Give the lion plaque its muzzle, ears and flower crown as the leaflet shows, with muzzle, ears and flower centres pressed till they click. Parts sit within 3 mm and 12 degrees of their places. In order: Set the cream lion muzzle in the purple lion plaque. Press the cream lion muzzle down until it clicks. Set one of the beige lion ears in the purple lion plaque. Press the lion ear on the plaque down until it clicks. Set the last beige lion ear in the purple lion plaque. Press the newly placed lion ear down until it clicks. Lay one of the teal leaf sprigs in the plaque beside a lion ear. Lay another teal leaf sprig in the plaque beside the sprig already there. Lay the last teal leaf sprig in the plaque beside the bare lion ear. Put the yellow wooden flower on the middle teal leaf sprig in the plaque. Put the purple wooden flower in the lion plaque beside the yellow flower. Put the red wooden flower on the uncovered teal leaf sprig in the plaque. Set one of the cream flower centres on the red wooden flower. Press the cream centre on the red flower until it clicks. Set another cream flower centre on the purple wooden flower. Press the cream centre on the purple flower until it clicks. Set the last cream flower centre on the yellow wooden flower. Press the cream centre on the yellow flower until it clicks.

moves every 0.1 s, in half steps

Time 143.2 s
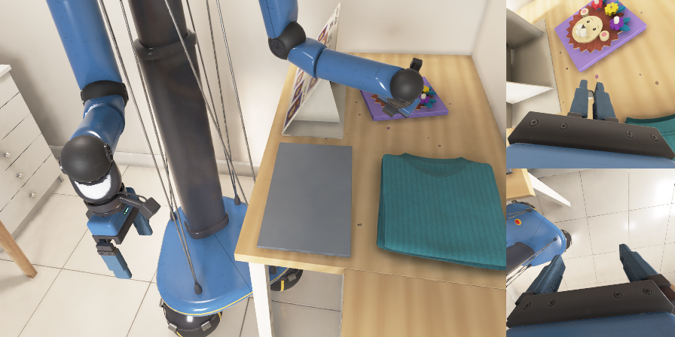C542 R431656369508600494482495402094e407615449 L589667496512570571576539448014e516613498

L575488552521468509500
L576490560513472506500
L573496568502478500500
L570502575491482495500
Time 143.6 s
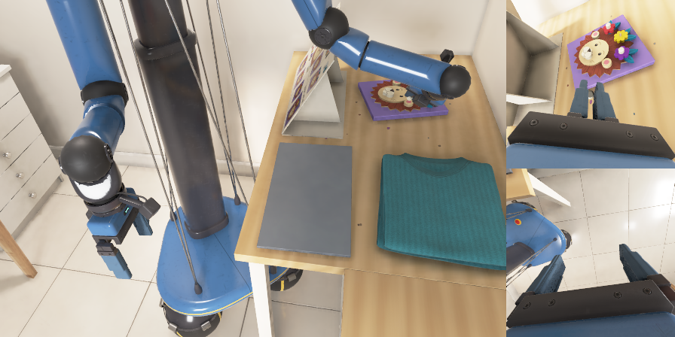C542 R431656369508600494482495402094e407615449 L605666509492562578583548470014e540603493

L565506581479486489500
L560508582474488482500
L556512583471490475500
L552518585470494471500
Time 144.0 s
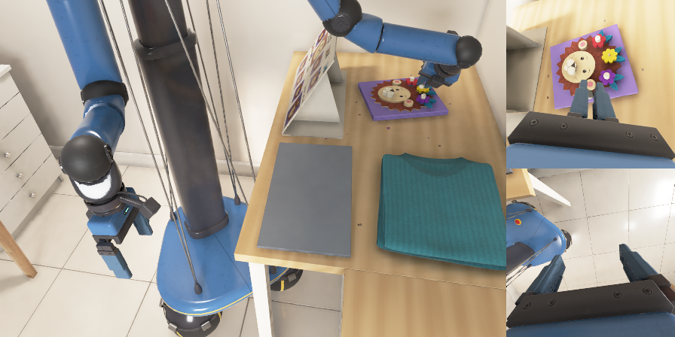C542 R431656369508600494482495402094e407615449 L619668527493576564591532472014e547601502

L547530588474500470500
L543538587480506469500
L534544580486512472500
L526544569492514474500
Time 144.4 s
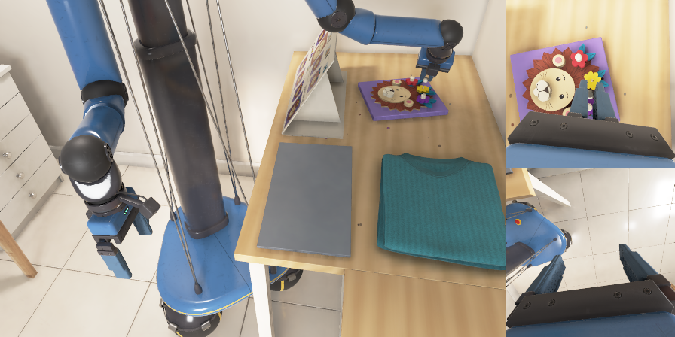C542 R431656369508600494482495402094e407615449 L628676546512585551594507466014e545603512

L514536539
L502526510499504494500
L500512498
L498504498
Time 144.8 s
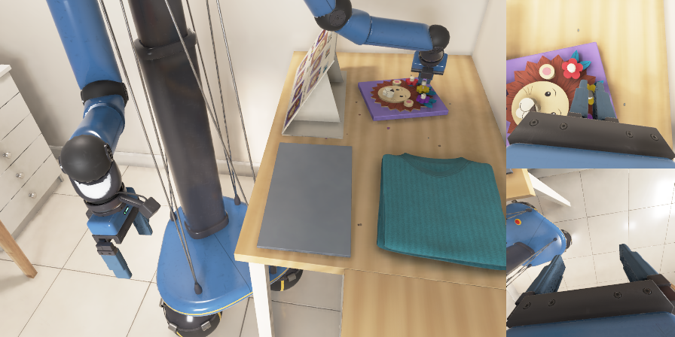C542 R431656369508600494482495402094e407615449 L630682551520585549593500462014e544603515

hold
hold
hold
hold
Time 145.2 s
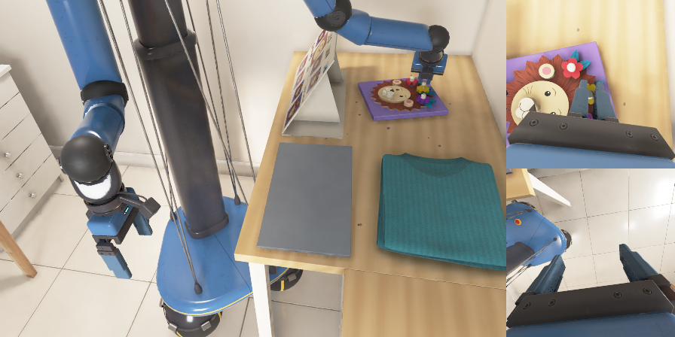C542 R430656369508600494482495402094e407615449 L630682551520585549593500462014e544603515

L500500500
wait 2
L500504500
L502510500
L502518500
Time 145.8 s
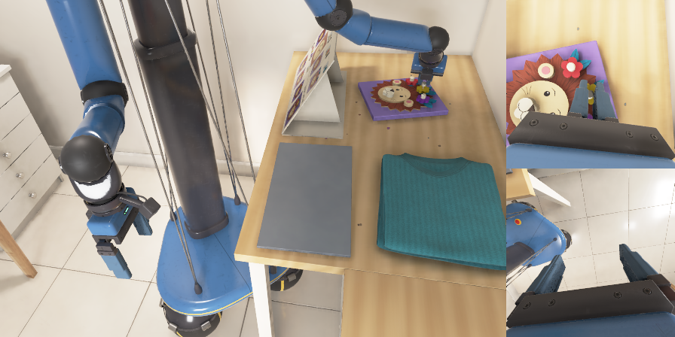C542 R430656369508600494482495402094e407615449 L630683551520585549593500462014e545603515

L502520500
L500514500
hold
hold
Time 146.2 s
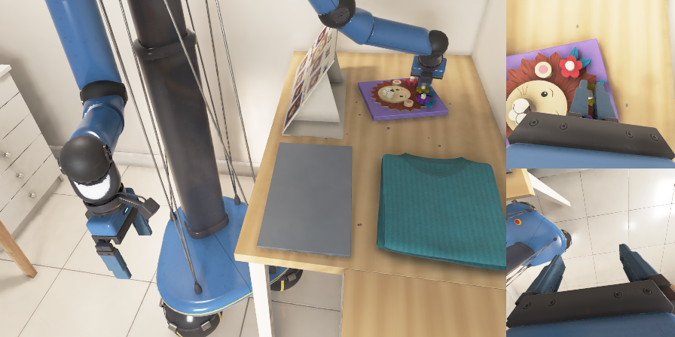C542 R430656369508599494482495402094e407615449 L630685551520585549593500462014e547601515

hold
L500506500500500502511
hold
L500506500500500500500
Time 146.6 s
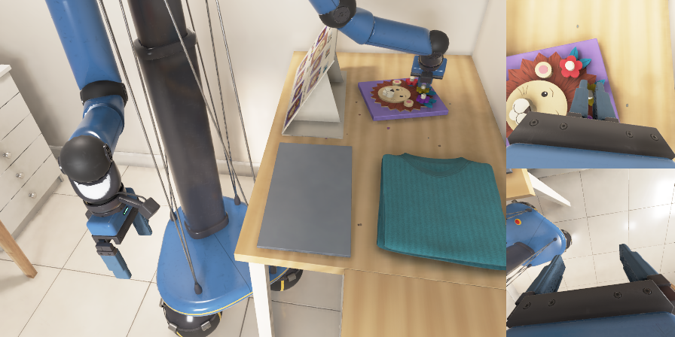C542 R430656369508600494482495402094e407615449 L630685551520585549593500462014e547601515

hold
hold
hold
L500488500
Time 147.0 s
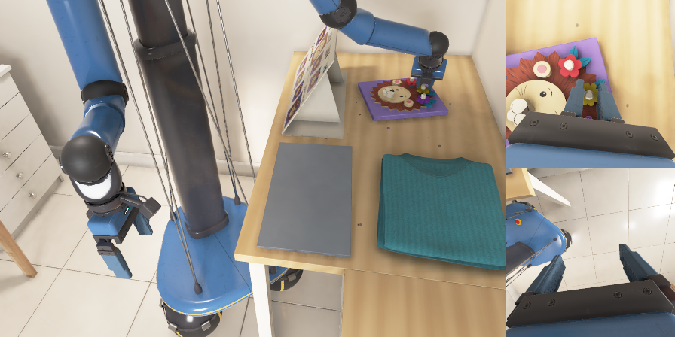C542 R431656369508600494482495402094e407615449 L630686551520585549593500462025e547601515

L502470500
L511468496
L522484491
L524504491
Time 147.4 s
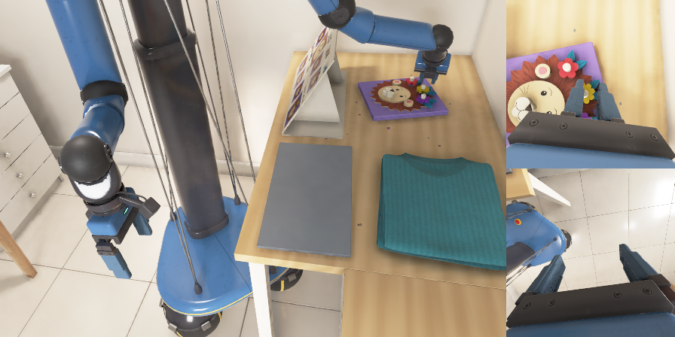C542 R430656369508600494482495402094e407615449 L633681550520585549593500462025e547601514

L513518496
L502524498
L498528500
L496530499
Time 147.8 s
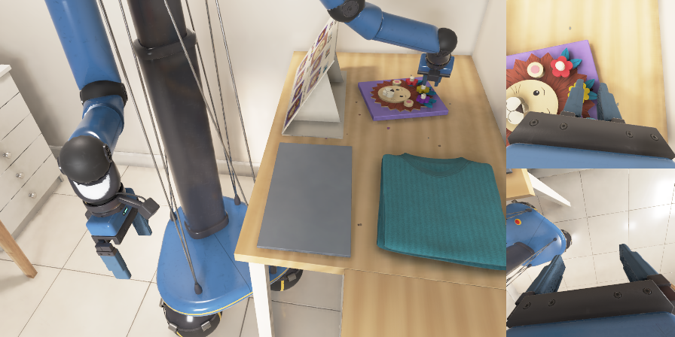C542 R430656369508599494482495402094e407615449 L635683550520584550593500462026e553597514

L498530500
hold
hold
hold
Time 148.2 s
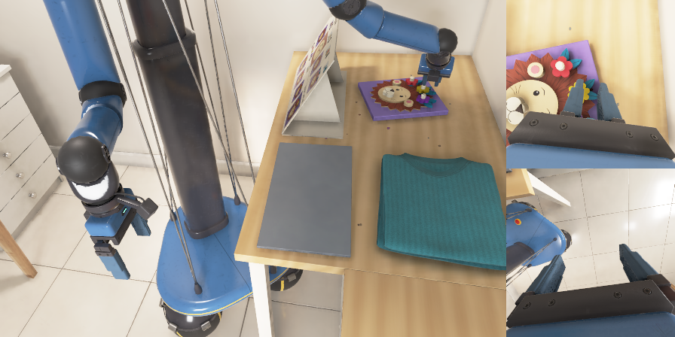C542 R430657369508599494482496402094e407615449 L635683550520584550593501462026e554597514

L500494500496500499540
L500458500496500499540
L516428504497502495540
L527422508495504491540
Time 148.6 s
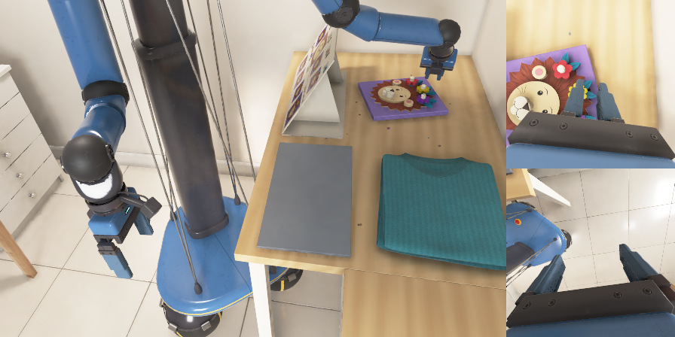C542 R431656370507600494482495402094e407615449 L636675550520585549592500462029e548601514

L531424509499502494540
L527430508504498503527
L519452507505496507500
L510482503
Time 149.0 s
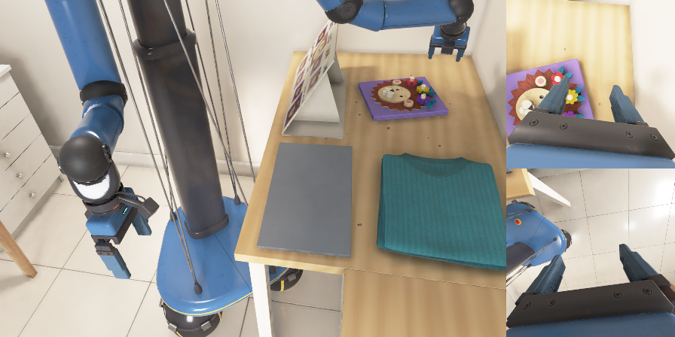C542 R430656369508599494482495402094e407615449 L642660551520584550592500462070e551598515

hold
hold
hold
hold
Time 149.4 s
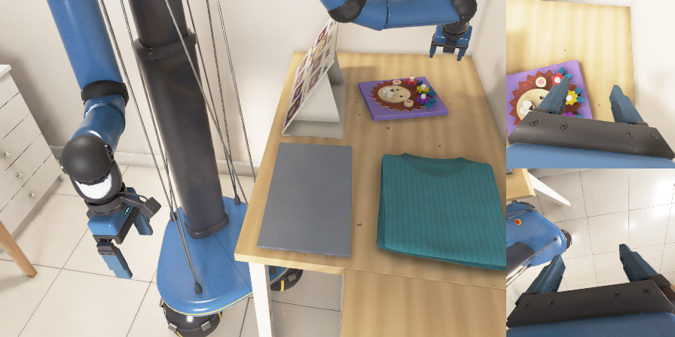C542 R431656369508600494482495402094e407615449 L642660552520584550593501462070e552598515

L500498500
hold
hold
hold
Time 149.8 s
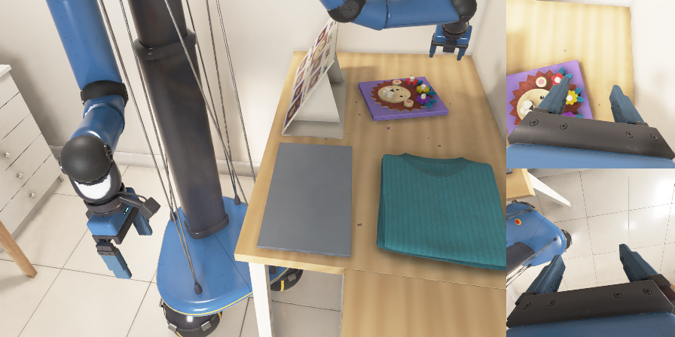C542 R431656369508600494482495402094e407615449 L642660552520584550593501462070e552598515

hold
hold
hold
hold
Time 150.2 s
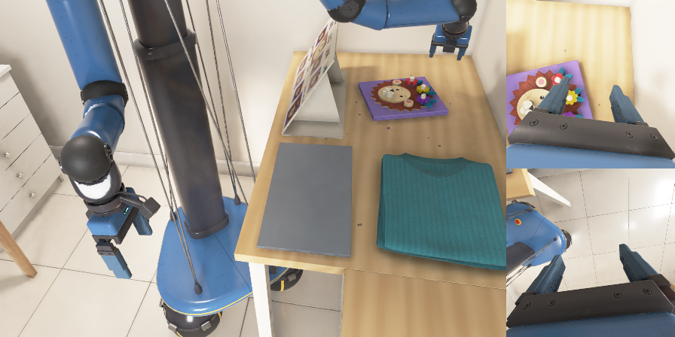C542 R430656369508600494482495402094e407615449 L642660552520584550593501462070e552598515

hold
hold
hold
hold
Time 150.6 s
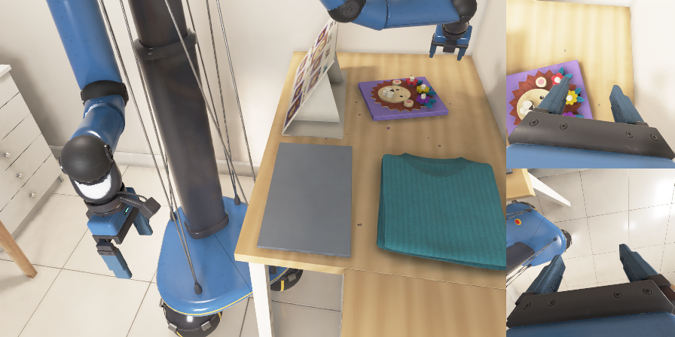C542 R431656369508600494482495402094e407615449 L642660552520584550593501462070e552598515

hold
hold
hold
hold
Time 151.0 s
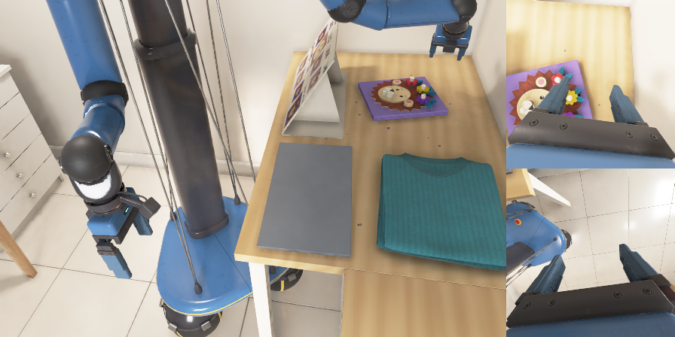C542 R431656369508600494482495402094e407615449 L642660552520584550593501462070e552598515

done
